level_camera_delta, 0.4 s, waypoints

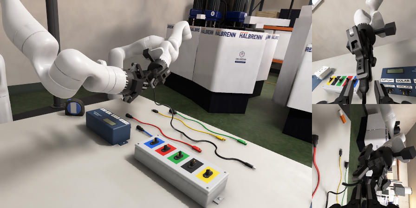R -31 198 703, 47 27 84, 17 -96 21, 8. L -8 207 747, -24 27 -93, -84 41 34, 37. Camera 383, 3 35 94, 100 -9 0

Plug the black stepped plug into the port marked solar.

R500500499523514542493 L500500500
